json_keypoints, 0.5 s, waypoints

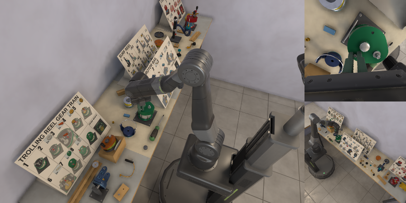R 473 -95 915, -1 0 -100, -77 -64 0, 8. Base. Camera 151 523 1822, 24 -59 -77, -92 -38 0
{"arm": {"points": [473.7, -94.9, 1035.1, 483.9, -85.6, 915.1, 462.3, -103.5, 915.1]}, "base": [0.0, 0.0, 0.000]}

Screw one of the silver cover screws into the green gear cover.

{"arm": {"points": [472.8, -94.4, 1035.3, 483.1, -93.7, 915.3, 463.1, -95.4, 915.3]}, "base": [0.1, 0.1, 0.000]}
